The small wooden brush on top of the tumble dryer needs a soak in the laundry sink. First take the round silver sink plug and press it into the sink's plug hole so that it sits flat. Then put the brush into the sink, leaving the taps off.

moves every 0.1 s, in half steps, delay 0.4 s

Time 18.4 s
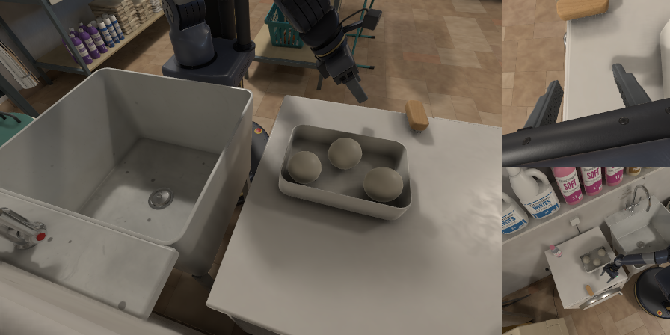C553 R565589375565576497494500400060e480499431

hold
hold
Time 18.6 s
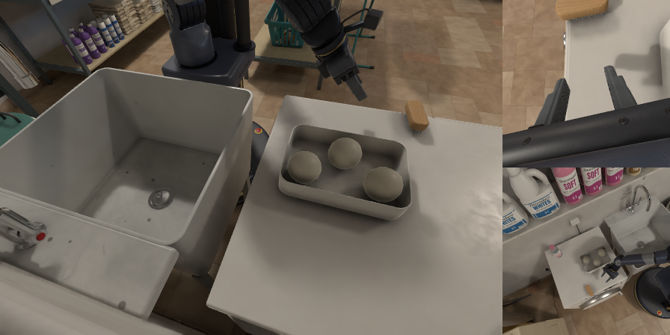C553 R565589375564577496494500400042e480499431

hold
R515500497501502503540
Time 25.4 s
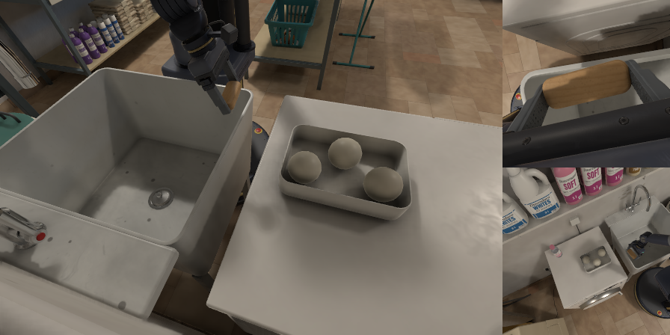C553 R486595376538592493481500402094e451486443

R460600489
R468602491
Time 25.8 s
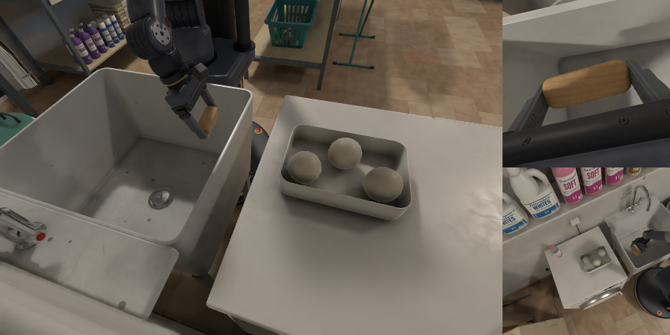C553 R470613372537593493481500402094e446492429

R484606495
R488606497500500500500
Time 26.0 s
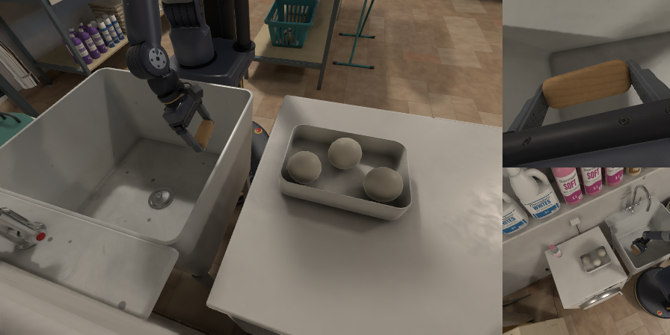C553 R466624371537593493481500402094e444498420

R489604498
R494596499
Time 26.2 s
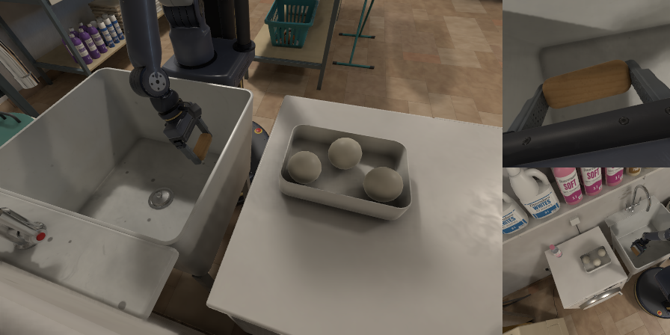C553 R463635369537593493481500402094e442505410

R496588500
R497572501
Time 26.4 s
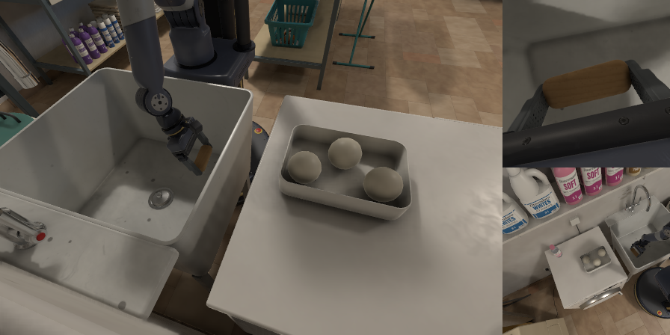C553 R461648369537593493481500402094e441514402

R497560501
R499544502
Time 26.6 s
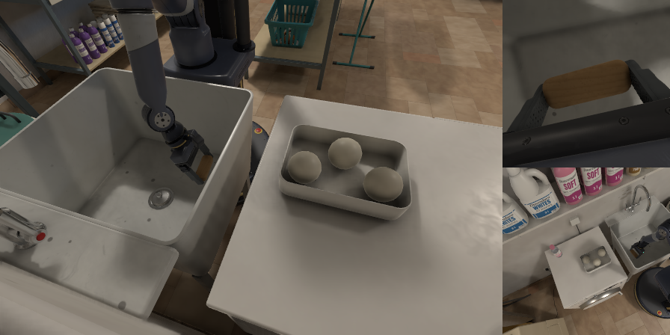C553 R460659368537593493481500402094e440524395

R499532502
R499520502
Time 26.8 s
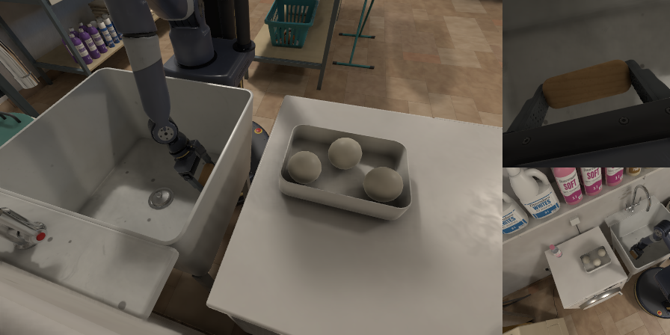C553 R460669368537593493481500402094e439532390

R499512502
hold
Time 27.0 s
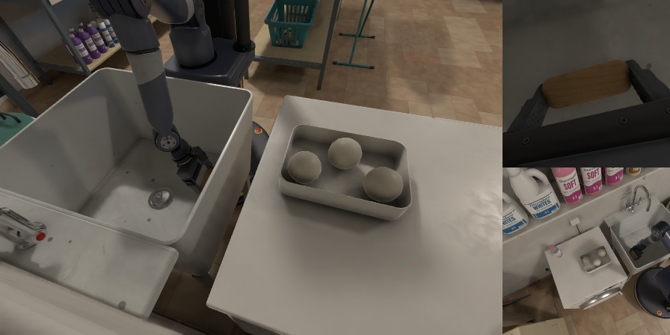C553 R460676368537593493481500402094e439539387

hold
R500498500500500500500
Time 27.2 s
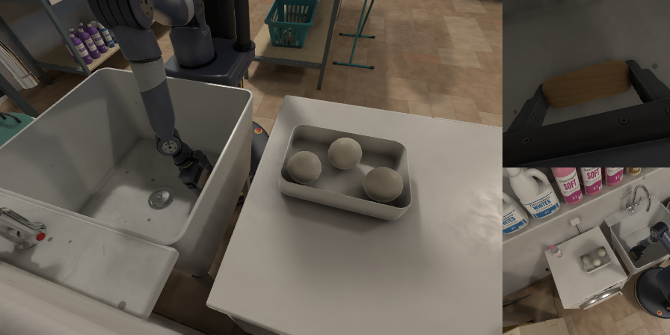C553 R460680368537593493481500402094e439543386

hold
hold
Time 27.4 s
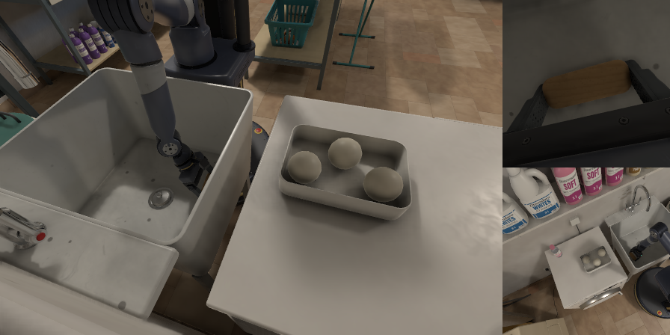C553 R460681368537592492481499402094e438544385

hold
R499500502500500500516
hold
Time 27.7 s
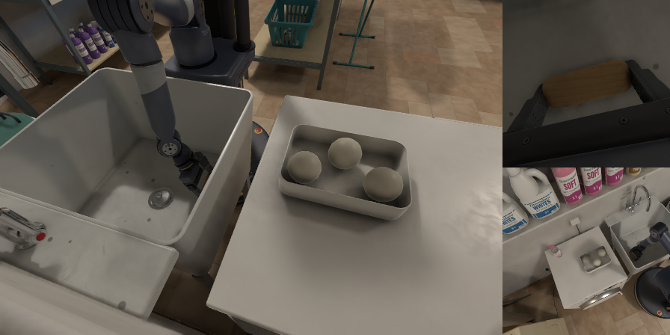C553 R460681368537592492481499402094e438544385

R499498502
hold
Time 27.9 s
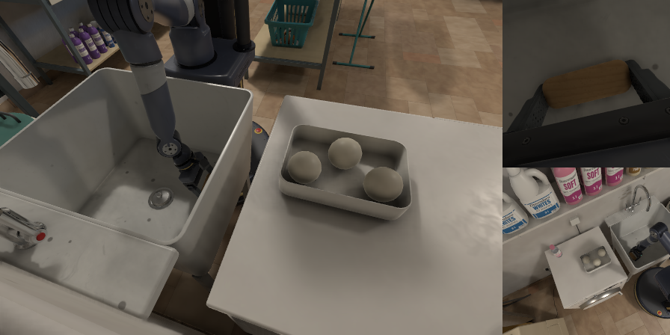C553 R460681367537592492481499402094e438544385

hold
R498482503
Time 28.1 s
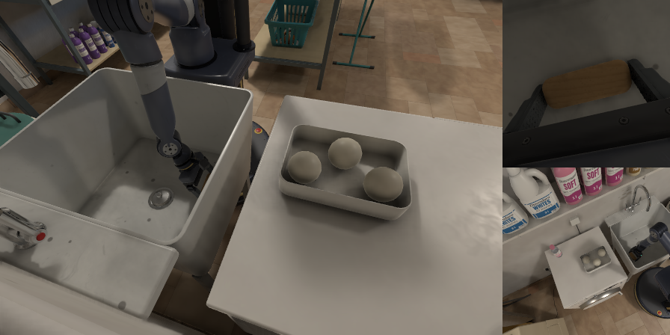C553 R460681368537593492481499402105e438544385

R495462504502500501500
R491436504
R489414503
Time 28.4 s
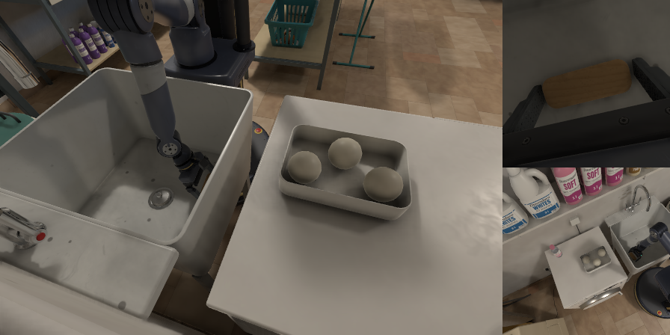C553 R460681368537593492481499402110e438544385

R489400503
R489396503
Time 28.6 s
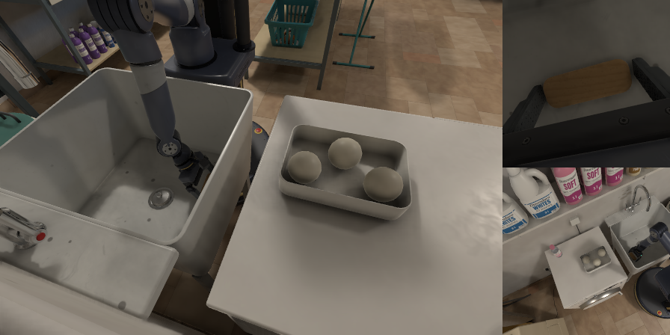C553 R460680368537593492481499402110e438542386

R488394505
R490394506
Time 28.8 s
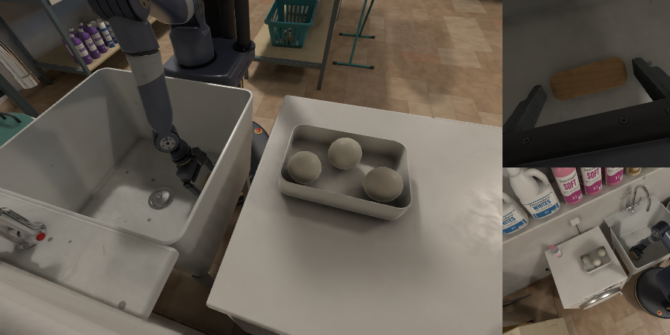C553 R459674368537593493481500402110e438536388

R490392506
R490392506
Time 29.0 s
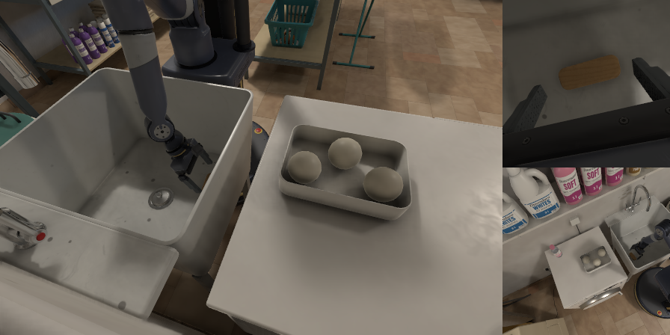C553 R457663368537593493481500402110e437527393

R490398506
R489404503
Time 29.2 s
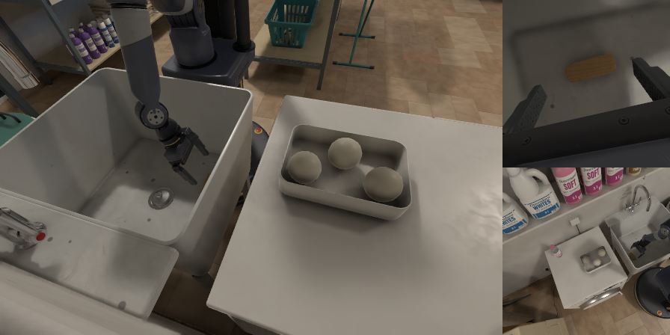C553 R456651369537593493481500402110e437517400

R491420504
R494438503
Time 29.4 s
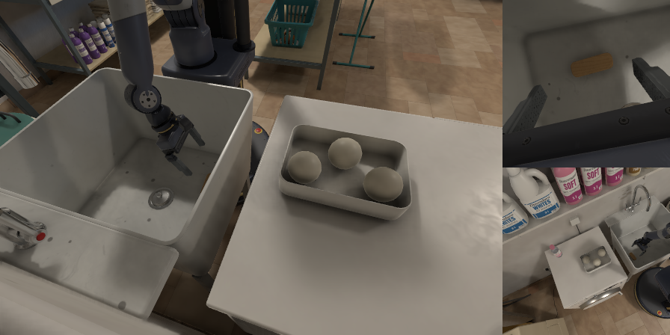C553 R455639369537593493481500402110e437508408

R495462501
hold
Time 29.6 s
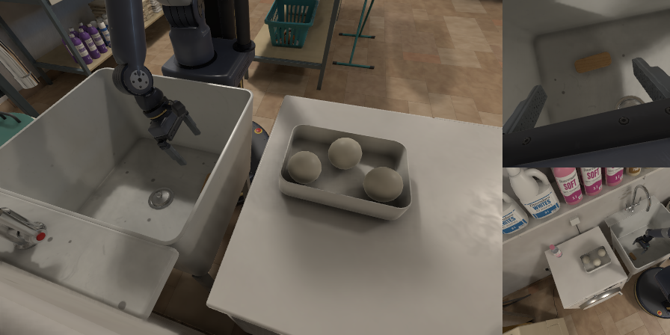C553 R454628370537593493481500402110e438501416

hold
hold
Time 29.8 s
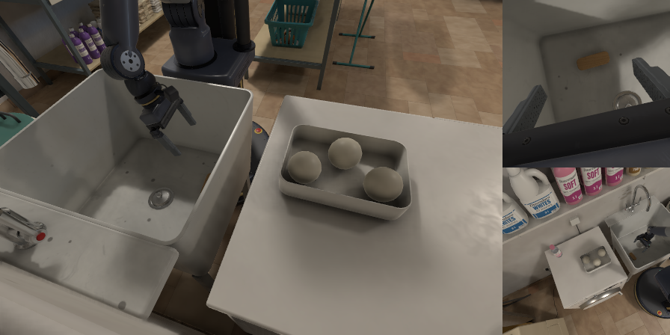C553 R453619370536593493481500402110e438496423

hold
hold
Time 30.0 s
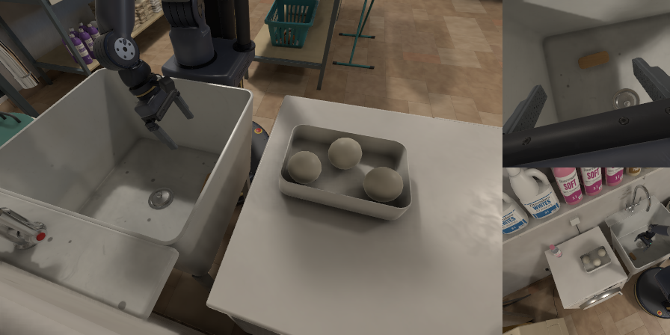C553 R452614370536593493481500402110e438494426

R502500501
hold
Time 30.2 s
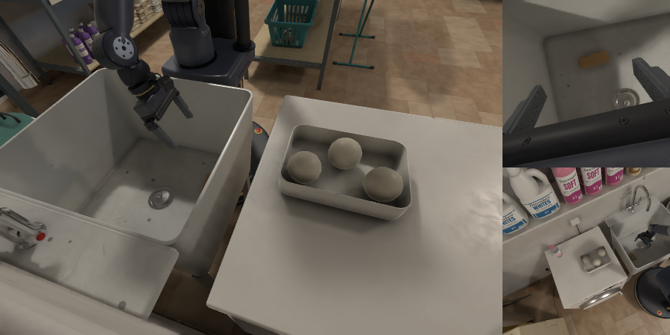C553 R452614370537593493481500402110e438494426

hold
hold
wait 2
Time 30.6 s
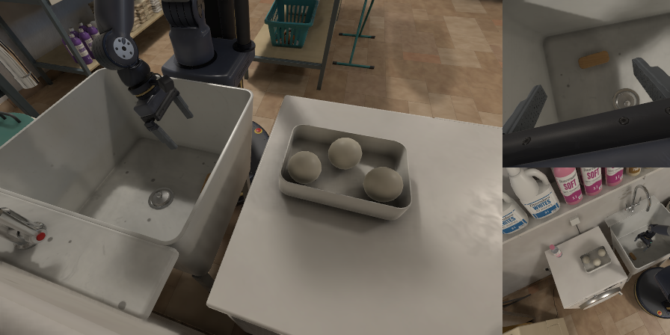C553 R453614370537593493481500402110e438494426

hold
hold
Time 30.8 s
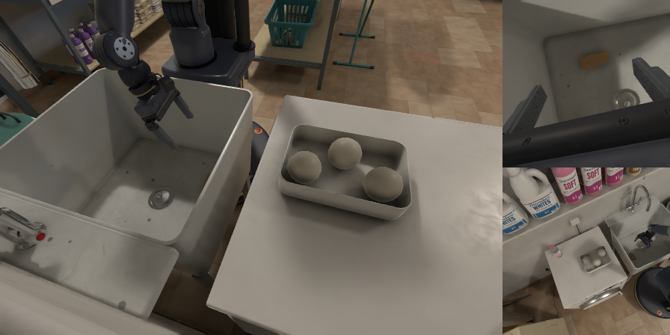C553 R453615370537593493481500402110e438494426

hold
hold
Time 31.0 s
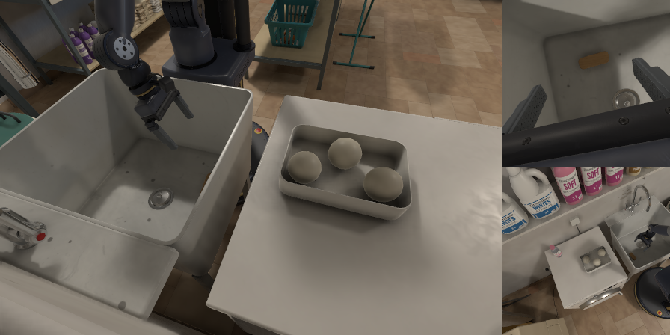C553 R453615370537593493481500402110e438494426

hold
hold
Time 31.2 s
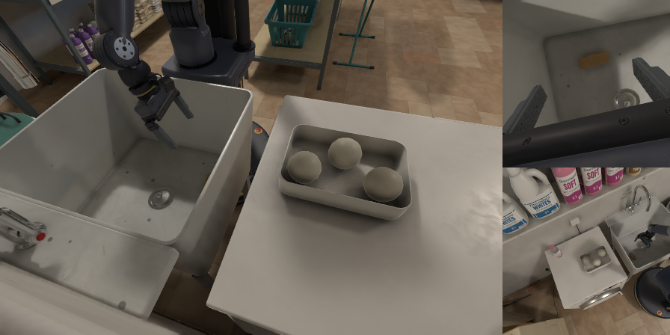C553 R453615370537593493481500402110e438494426

hold
hold
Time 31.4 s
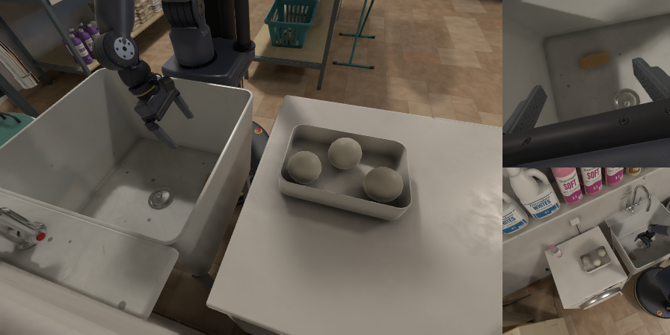C553 R453615370537593493481500402110e438494426

done
